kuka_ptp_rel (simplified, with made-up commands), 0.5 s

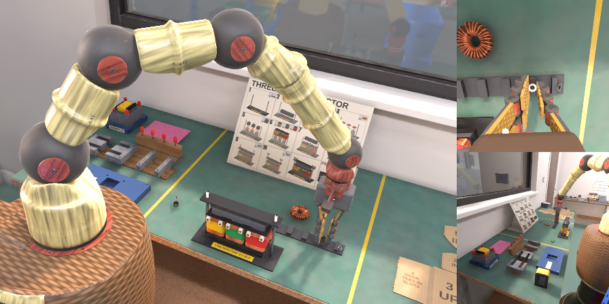R joints 47 33 40 67 0 40 -51, 472 -477 32, 0 0 -100, 5 -100 0, 13. Torso joints 257. Base. Camera -445 -601 878, 75 35 -56, 46 -89 6

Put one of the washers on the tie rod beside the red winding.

PTP_REL {A1 0.29, A2 -10.33, A3 -0.40, A4 6.99, A5 -0.01, A6 3.72, A7 -0.26}
GRIP(0.0)
